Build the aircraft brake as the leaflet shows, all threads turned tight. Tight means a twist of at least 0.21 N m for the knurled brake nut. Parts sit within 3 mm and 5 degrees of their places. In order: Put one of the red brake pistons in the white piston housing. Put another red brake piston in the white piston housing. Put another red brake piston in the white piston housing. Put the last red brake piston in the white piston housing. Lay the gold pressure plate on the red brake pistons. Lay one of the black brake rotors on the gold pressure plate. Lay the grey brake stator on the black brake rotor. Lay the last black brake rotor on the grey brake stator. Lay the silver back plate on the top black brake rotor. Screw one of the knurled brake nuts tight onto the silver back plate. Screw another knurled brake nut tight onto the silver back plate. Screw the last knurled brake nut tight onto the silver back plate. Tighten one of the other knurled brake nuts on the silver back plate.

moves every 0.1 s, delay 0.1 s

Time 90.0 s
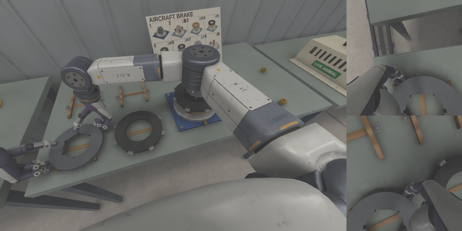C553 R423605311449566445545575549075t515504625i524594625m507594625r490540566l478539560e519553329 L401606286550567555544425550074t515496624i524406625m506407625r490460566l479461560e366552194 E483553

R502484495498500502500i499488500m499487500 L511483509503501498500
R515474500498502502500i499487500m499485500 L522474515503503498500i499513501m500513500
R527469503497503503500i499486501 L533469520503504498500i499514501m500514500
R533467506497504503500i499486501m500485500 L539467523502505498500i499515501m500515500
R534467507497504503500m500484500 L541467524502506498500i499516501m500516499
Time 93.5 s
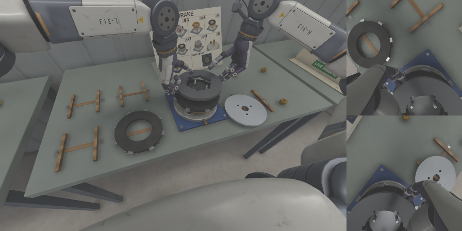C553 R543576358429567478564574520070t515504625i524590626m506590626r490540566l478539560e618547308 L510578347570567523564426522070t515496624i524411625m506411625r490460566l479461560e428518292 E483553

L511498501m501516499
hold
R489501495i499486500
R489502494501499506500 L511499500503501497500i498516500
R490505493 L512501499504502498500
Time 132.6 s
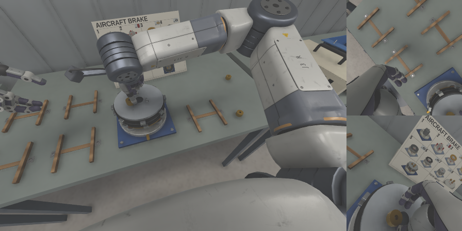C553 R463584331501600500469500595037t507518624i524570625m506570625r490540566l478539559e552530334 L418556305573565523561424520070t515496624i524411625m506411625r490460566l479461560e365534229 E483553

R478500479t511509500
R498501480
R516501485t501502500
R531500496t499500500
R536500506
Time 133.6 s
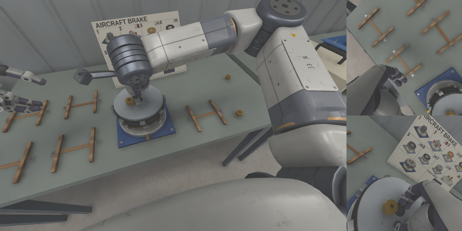C553 R468584331500600500469499595031t515523624i524570625m506570625r490540566l478539559e556530334 L418556305573565523561424520070t515496624i524411625m506411625r490460566l479461560e365534229 E483553

R465501494i500501500m500501500
R470500483
R478500479t510509500
R497501480
R516500485t501501500
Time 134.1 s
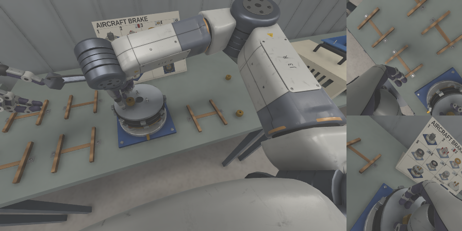C553 R457584325500600500469500595033t515523624i524571625m506571625r490540566l478539559e543530333 L418556305573564523561424520070t515496624i524411625m506411625r490460566l479461560e366534229 E483553

R531499496
R536499506t499499500
R532501515m498491498
R523501519m499491498
R503501519i498492499m500498499
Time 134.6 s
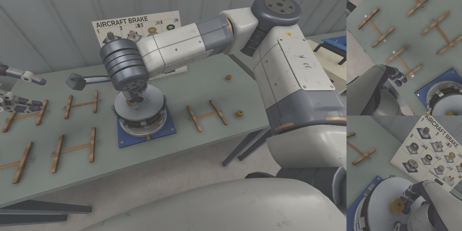C553 R469584327500600501469499595034t515523624i524574625m506571625r490540566l478539559e553530333 L418556305573564523561424520070t515496624i524411625m506411625r490460566l479461560e366534229 E483553

R484500516i499498500m500501500
R469501505
R465501494i500501500
R472500484
R482500482t510509500
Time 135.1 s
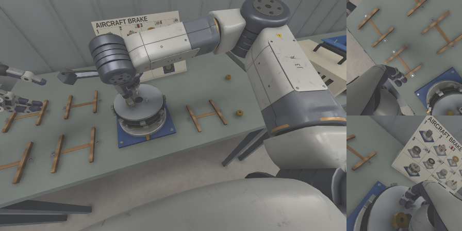C553 R460584330500600500469500595040t509515624i523570625m506571625r490540566l478539559e548531334 L418556305573565523561424520070t515496624i524411625m506411625r490460566l479461560e365534229 E483553

R493501488
R499500494t501502500
hold
Rt499499500
hold
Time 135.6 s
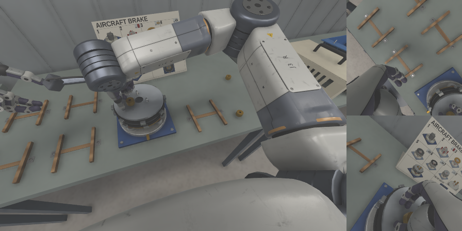C553 R457584325500600500469500595032t516523624i523571625m506571625r490540566l478539559e542530333 L418556305573565523561424520070t515496624i524411625m506411625r490460566l479461560e365534229 E483553

R503501497
R510501491
R521500492
R531500500
R534501511m499494499
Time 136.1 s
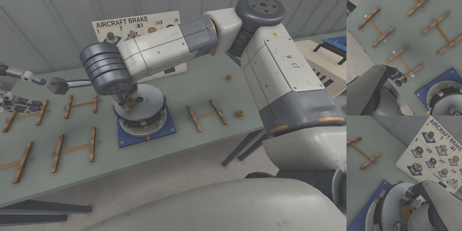C553 R462584323499600501469499595037t515523624i523571625m507579626r490540566l478539559e545530333 L418556305573564523561423520070t515496624i524411625m506411625r490460566l479461560e366534229 E483553

R529501518m499489498
R513500520i498492499m500495499
R493499518m500499500
R475500511i500499500m500501500
R465501500
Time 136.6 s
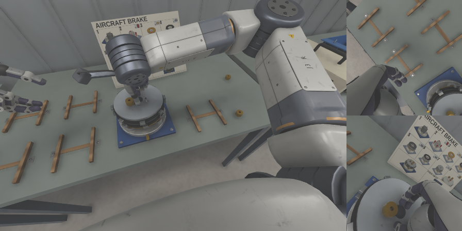C553 R467584331500600500469500595032t515523624i523570625m506569625r490540566l478539559e555531334 L418556305573565523561424520070t515496624i524411625m506411625r490460566l479461560e365534229 E483553

R467501488
R473500480t509506501
R488500479t509510500i500501500
R507500482t503504500
R524500490t500501500
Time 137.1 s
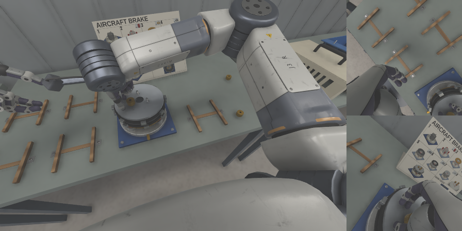C553 R457584324500600500469500595032t516523624i523571625m506570625r490540566l478539559e543530333 L418556305573564523561423520070t515496624i524411625m506411625r490460566l479461560e366534229 E483553

R535500501t498499500
R535501512
R529501518t499499500i500498500m499490498
R513501519i499492500
R493500518m500499500
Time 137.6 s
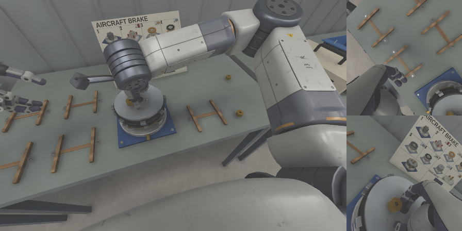C553 R470584328500600501469499595033t515523624i524572625m506570625r490540566l478539559e554531334 L418556305573564523561424520070t515496624i524411625m506411625r490460566l479461560e365534229 E483553

R475500511i500499500m500501501
R465500500
R467500489i500501500
R473500480t509506500
R488500479t509510500
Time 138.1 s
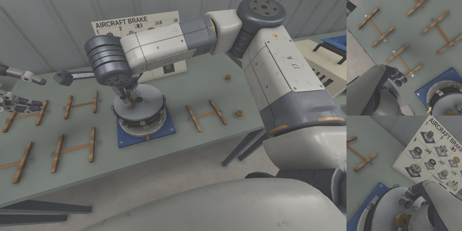C553 R458584329500600500469500595038t512518625i524570626m506571626r490540566l478539559e546531334 L418556305573565523561424520070t515496624i524411625m506411625r490460566l479461560e365534229 E483553

R507500481t502503500
R525500490
R535500501
R535501512t499499500
R529501519m498489498
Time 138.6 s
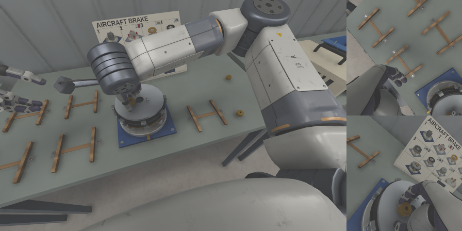C553 R465584324499600501469499595038t516523624i526575626m507579627r490540566l478539559e548530333 L418556305573564523561423520070t515496624i524411625m506411625r490460566l479461560e366534229 E483553

R515501520i497493499m499494498
R494500518i499495499m500499499
R475500510i500499500
R464500500
R467500489i500501500m500501501
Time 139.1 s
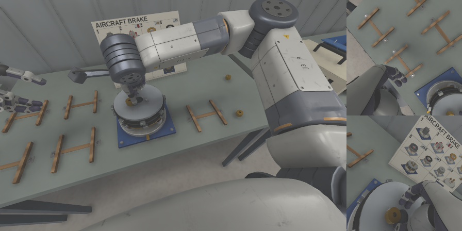C553 R465584331500600500469500595034t511520624i524570625m506570625r490540566l478539559e553531334 L418556305573565523561424520070t515496624i524411625m506411625r490460566l479461560e365534229 E483553

R473500480t510504501
R486499478t515510500
R505500481t505505500
R524500490t500501500
R535500501t498499500
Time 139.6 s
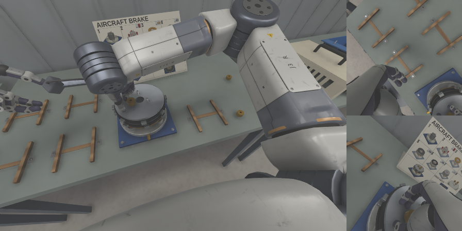C553 R459584323500600501469500595032t517524624i524571625m506571626r490540566l478539559e543530333 L418556305573564523561423520070t515496624i524411625m506411625r490460566l479461560e366534229 E483553

R536501512
R530501519m498489497
R515501520i498493499
R494500518i499496500m500499500
R475500510i500499500
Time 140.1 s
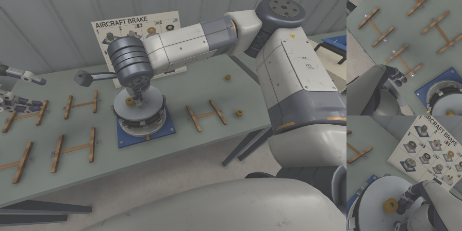C553 R469584330500600500469499595032t515523624i524571625m506570625r490540566l478539559e556531334 L418556305573565523561424520070t515496624i524411625m506411625r490460566l479461560e365534229 E483553

R464500500
R472500491m500502500
R489500485m500501500
R503500488t512510500
R511500495
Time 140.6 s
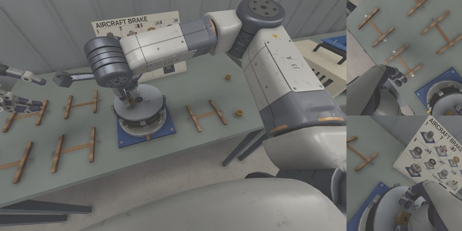C553 R460584328500600500469500595035t514521625i524570625m506571625r490540566l478539559e546531334 L418556305573565523561424520070t515496624i524411625m506411625r490460566l479461560e366534229 E483553

R510499501t501502500
Rt499499500
R501500500
Rt499499500
hold
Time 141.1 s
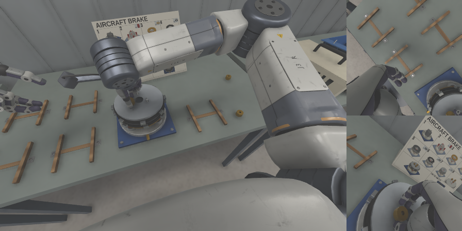C553 R463584327500600500469500595032t516523624i524570625m506571625r490540566l478539559e549531334 L418556305573564523561424520070t515496624i524411625m506411625r490460566l479461560e366534229 E483553

Rt499505500i500495500m500495500
hold
Ri500495500m500495500
Rt500499500i500495500m500495500
Rt500499500i500495500m500495500
